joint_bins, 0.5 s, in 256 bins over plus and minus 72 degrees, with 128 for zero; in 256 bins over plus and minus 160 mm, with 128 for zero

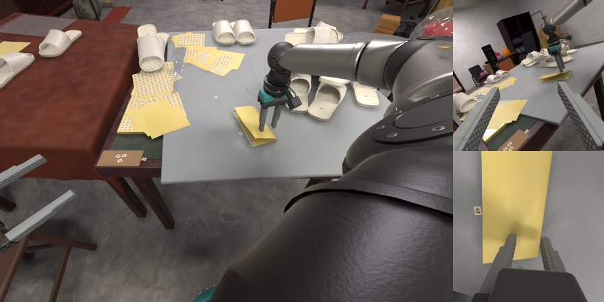R joints 37 74 -56 79 80 -71 24, 348 -469 38, 0 0 -100, -36 -93 0, 33. L joints 22 44 -33 89 -40 59 -109, 413 58 205, 14 -99 0, -95 -13 -29, 80. Torso joints 227. Camera 67 -49 530, 47 -40 -79, -66 -76 0

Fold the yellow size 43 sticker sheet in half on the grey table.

127 125 127 125 126 131 128 105 128 128 128 128 128 128 128 255 128
